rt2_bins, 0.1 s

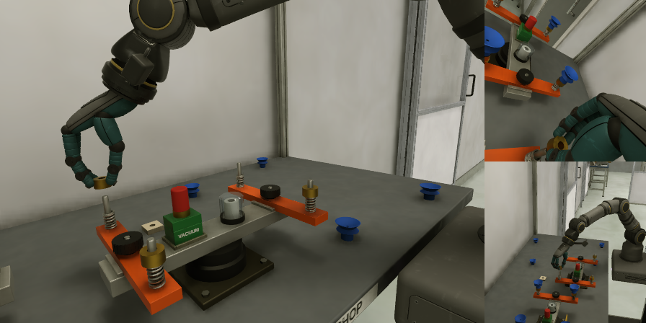R 449 432 151, -1 0 -100, 67 74 0, 14, tips 13 25 104, 18 50 105, 3 53 105. Base. Camera 58 506 247, 76 -61 -23, -63 -77 -6

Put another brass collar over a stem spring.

0 126 128 126 128 128 128 254 128 128 128 128 128 128 128 128 128 128 128 128
